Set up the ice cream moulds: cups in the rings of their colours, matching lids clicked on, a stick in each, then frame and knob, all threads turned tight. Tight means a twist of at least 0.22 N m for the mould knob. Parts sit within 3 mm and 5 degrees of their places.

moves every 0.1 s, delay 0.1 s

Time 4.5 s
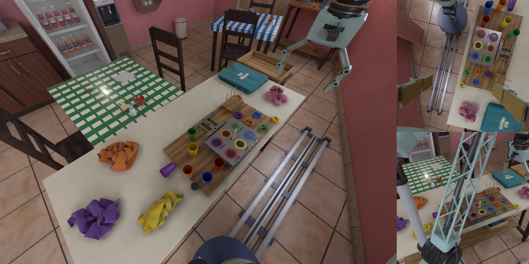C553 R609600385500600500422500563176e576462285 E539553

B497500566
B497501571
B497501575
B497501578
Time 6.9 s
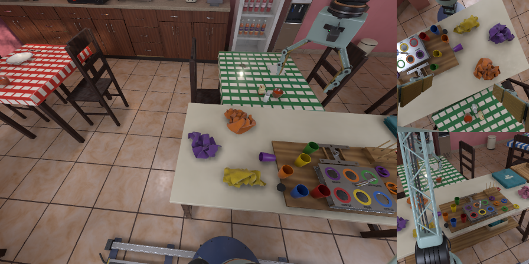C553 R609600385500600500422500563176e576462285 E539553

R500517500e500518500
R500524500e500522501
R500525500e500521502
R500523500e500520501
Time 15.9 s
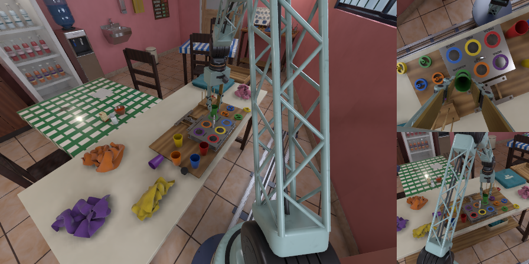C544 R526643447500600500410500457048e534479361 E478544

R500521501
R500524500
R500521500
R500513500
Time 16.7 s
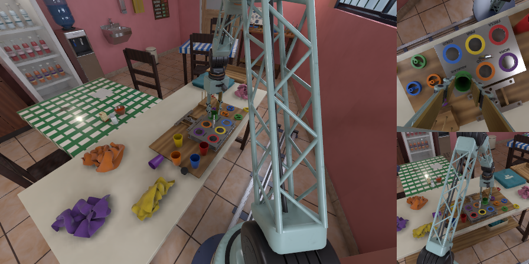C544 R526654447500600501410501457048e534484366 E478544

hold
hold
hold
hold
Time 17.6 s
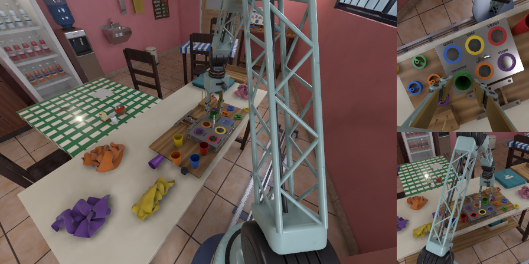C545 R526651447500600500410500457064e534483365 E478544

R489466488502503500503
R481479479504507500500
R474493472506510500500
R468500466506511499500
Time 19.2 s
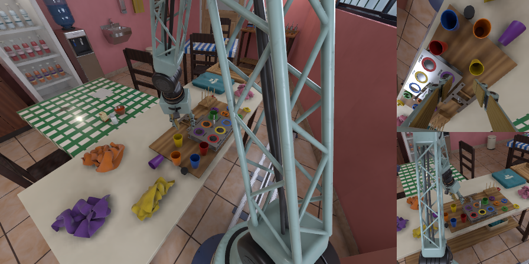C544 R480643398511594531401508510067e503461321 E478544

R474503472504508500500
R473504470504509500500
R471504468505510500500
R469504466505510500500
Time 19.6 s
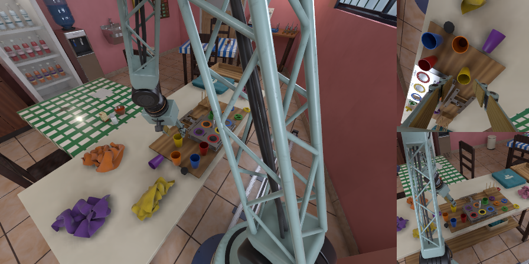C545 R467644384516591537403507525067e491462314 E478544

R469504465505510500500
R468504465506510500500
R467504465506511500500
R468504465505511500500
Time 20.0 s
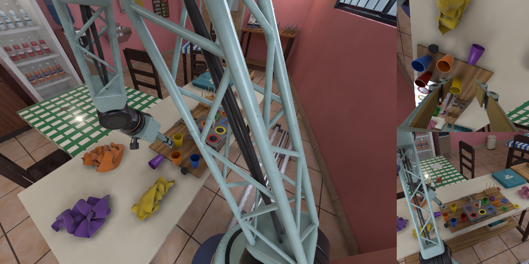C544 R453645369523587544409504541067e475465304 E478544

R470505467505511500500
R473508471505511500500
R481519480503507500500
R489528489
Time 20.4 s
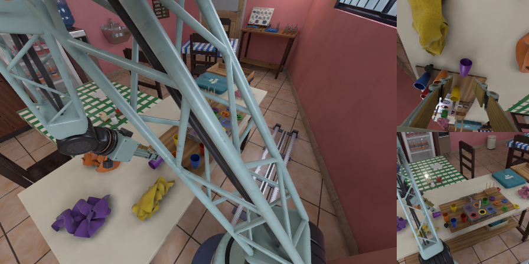C544 R442650356531583547416500554067e459472297 E478544

R495525495
R499515498
R501507500
hold
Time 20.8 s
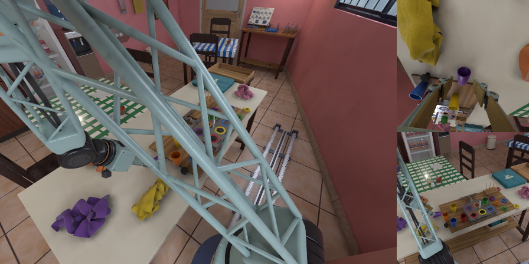C545 R440657355531583547416500554067e453477298 E478544

hold
hold
hold
R498505498499501501500
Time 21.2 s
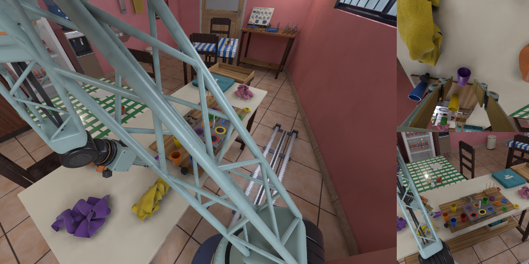C544 R440657355530583547416500554067e453477298 E478544

R497511497498502502500
R498519498498502501500
R500523499
R500520499
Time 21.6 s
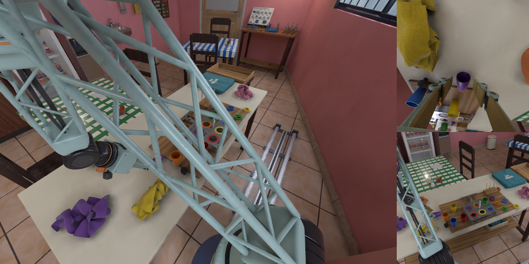C545 R440665354530585544417500556067e448481301 E478544

R500512499
R500505500
hold
R500500500
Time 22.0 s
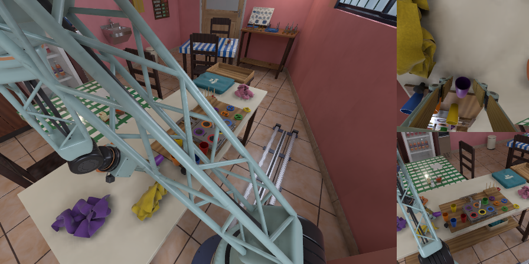C544 R440668354530585544417500556067e445484302 E478544

R500500500500499500472
R500500500
hold
hold
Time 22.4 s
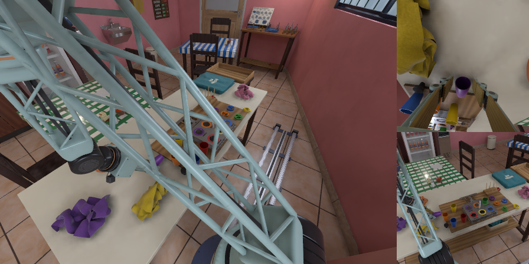C544 R440668354530585544417500555051e445484302 E478544

hold
hold
R500499500
R500492500
R500483500
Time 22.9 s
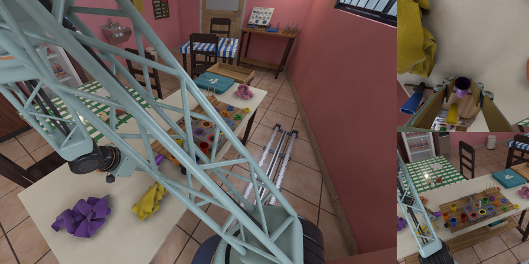C545 R440667354530585544417500555050e447483302 E478544

R502470502
R506459506
R512453512
R517456517
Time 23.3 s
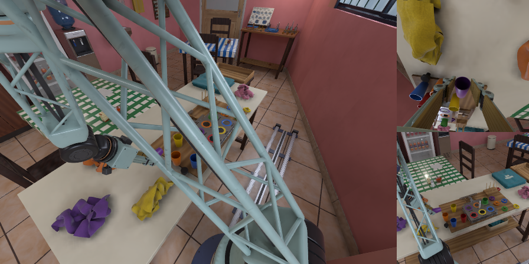C544 R442650357528585544416500555050e462471298 E478544

R522464521498501500500
R523472523496500501500
R519483519491498502500
R514491513487496503500
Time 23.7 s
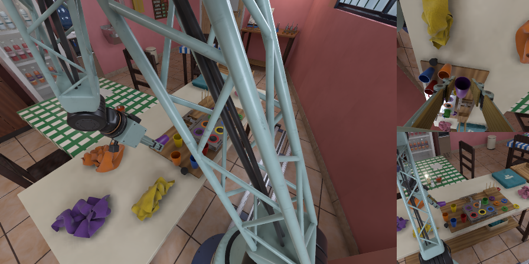C544 R451637365526589537416502554050e481461300 E478544

R511494511486496504500
R511494511486496505500
R512494513486496505500
R514495514486496505500
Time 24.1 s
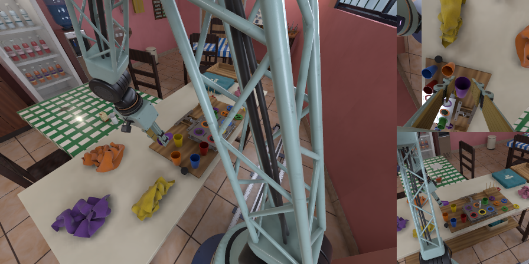C544 R456635370517597518412507547050e493458307 E478544

R515496514486496505500
R517497517485495505500
R519497519484495505500
R522498522484495505500
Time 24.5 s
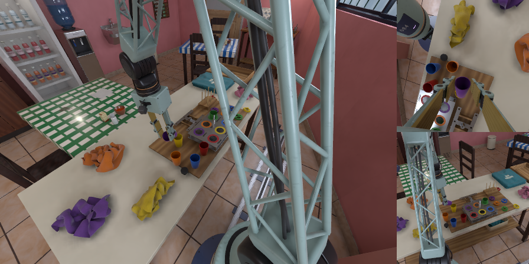C545 R464633378509600496408510539050e502460318 E478544

R524498524484495506500
R526499525483495506500
R526500525483495505500
R525501523483495504500
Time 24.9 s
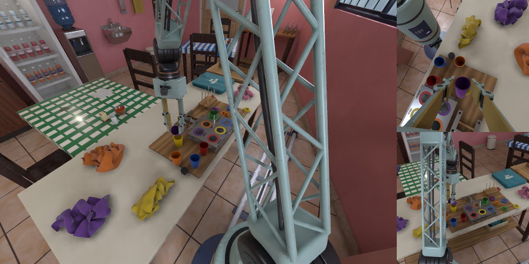C545 R475632388500596471405508529050e509467337 E478544

R523501521483495504500
R521502519483495505500
R519502517483495505500
R518503515482494505500
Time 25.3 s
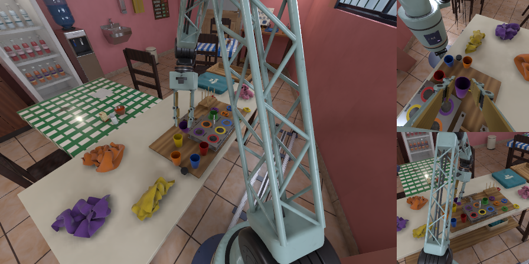C544 R483632396495587451402506521050e513476352 E478544

R516503514482494504500
R514503513482494504500
R514503512482495505500
R519505515485496504500
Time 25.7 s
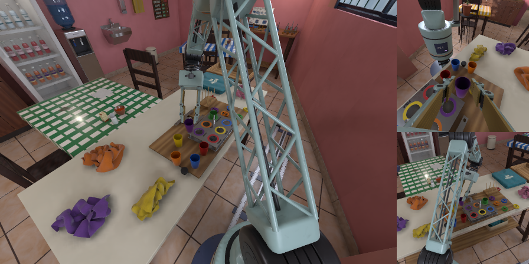C544 R490632403493572430401502512050e516493372 E478544

R525508521489497502500
R525514523494498501500
R523520521
R515519512
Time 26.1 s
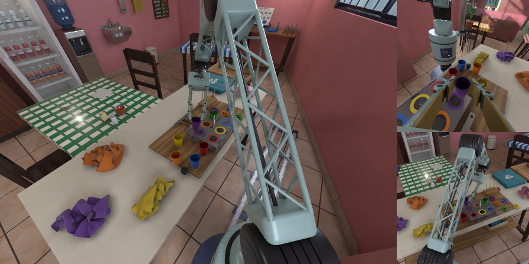C545 R499636412492561421400498509050e521509387 E478544

R507515504
R501508500
R500503500
hold
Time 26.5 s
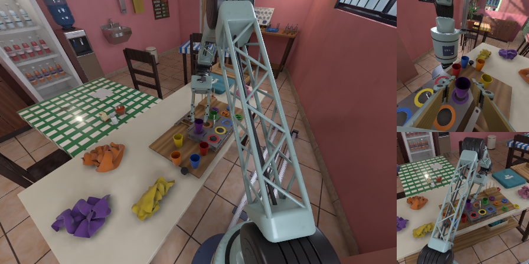C545 R502641415493561421400499508050e523515391 E478544

hold
R500506501
R501513502500500499500
R500521502
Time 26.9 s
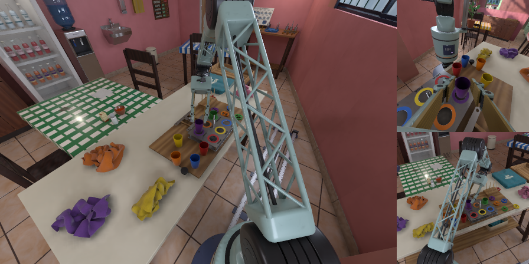C544 R503644415494562421400500508050e522516392 E478544

R500526501
R500521500
R500513499
R500505500
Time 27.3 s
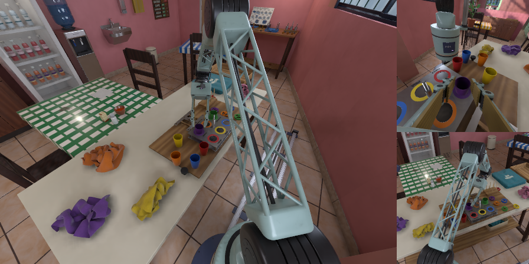C544 R502653415494561421400501508050e522523396 E478544

hold
R500502500
hold
R500502500501500500513
hold
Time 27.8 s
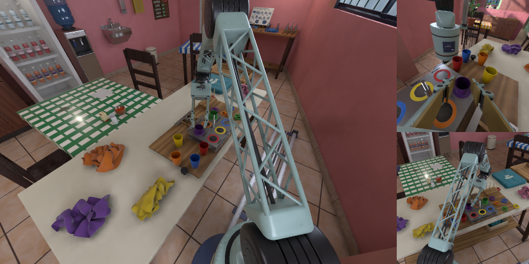C544 R502653415494561421400501508050e522522396 E478544

hold
hold
hold
hold
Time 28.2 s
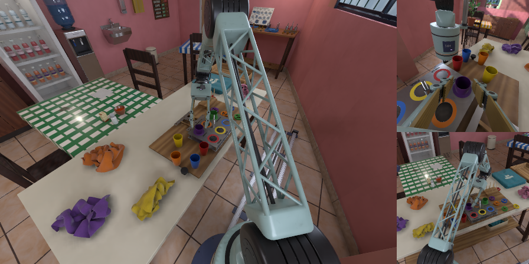C545 R502654415494561421400501508063e522522396 E478544

R500499500
R500493500
R499485499500500500505
R496475494501500500500
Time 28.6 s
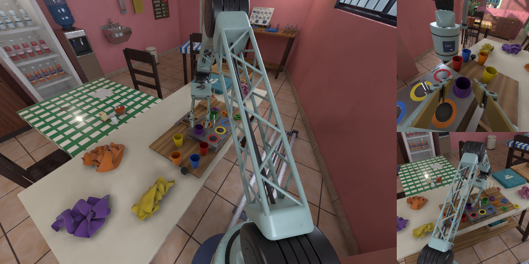C545 R502651415494562421400501508063e522520394 E478544

R493471487503499500500
R490479480509498500500
R487493476515497500500
R483499471518497500500
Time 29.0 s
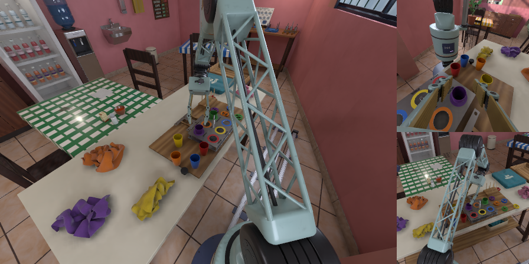C545 R499642408495569428400500506068e519502381 E478544

R481500467518496500500
R481499465519496501500
R481499466519497501500
R481499465519497500500
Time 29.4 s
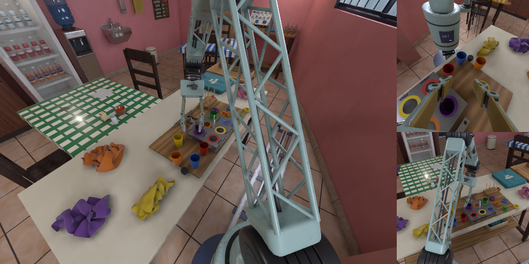C545 R490643394498586448400498500068e514481358 E478545

R480500466519497500500
R480499465518497501500
R480499465518497501500
R481500467518497501500
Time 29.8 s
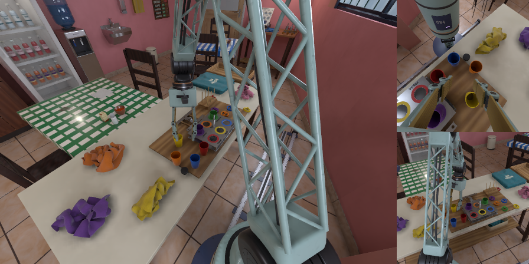C544 R483643380500596471400499495068e510468339 E478544

R483500469517497501500
R486501475513497501500
R489504482509498501500
R495508490
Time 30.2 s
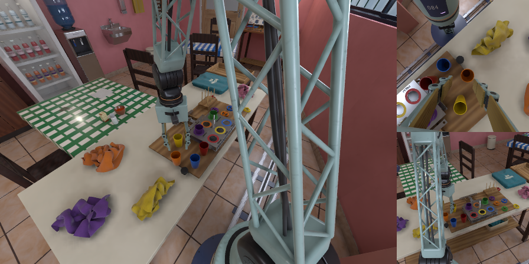C544 R475644366501600498400501490068e506458316 E478544

R498509495500500501500
R499507499
hold
hold
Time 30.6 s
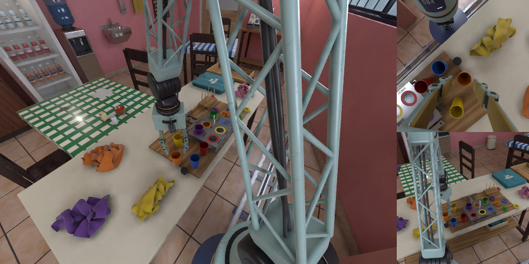C544 R473647363500600500401500490068e505459317 E478544

hold
hold
R499504498
R498509496
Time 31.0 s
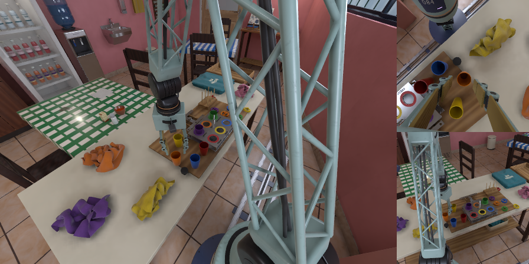C544 R473647363500600500401500490068e504459317 E478544

R498516497
R500520498
R500517499
R500510500
